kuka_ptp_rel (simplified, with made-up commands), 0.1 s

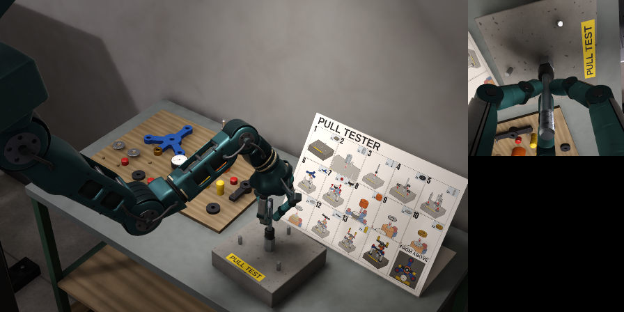R joints 27 31 84 -19 -80 -153, 525 -267 164, -1 0 -100, -55 84 1, 8, tips 0 -13 150, 11 7 151, -10 6 151. Torso joints 832. Base. Camera -562 -813 1271, 68 40 -61, 50 -87 -1

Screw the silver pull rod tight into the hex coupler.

PTP_REL {A1 -0.61, A2 0.37, A3 -0.69, A4 -3.12, A5 -0.82, A6 4.70}
GRIP(3.2)
SET_thumb({thumb_x 0.0, thumb_y 2.2, thumb_z -1.9})
SET_index({index_x -2.8, index_y -1.6, index_z -3.0})
SET_middle({middle_x 2.6, middle_y -1.9, middle_z -3.1})
